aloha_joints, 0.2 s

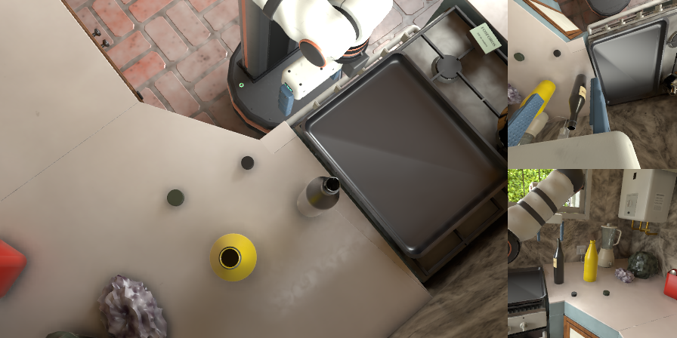R joints 0 135 103 -46 81 -171, 351 -277 335, 0 0 -100, 0 100 0, 96. Torso joints 887. Camera 510 -570 1030, -15 12 -98, 62 78 0
[-0.008, 2.358, 1.792, -0.797, 1.407, -2.983, 1.00, 0.887]

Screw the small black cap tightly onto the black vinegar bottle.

[-0.002, 2.373, 1.778, -0.780, 1.421, -2.997, 1.00, 0.862]
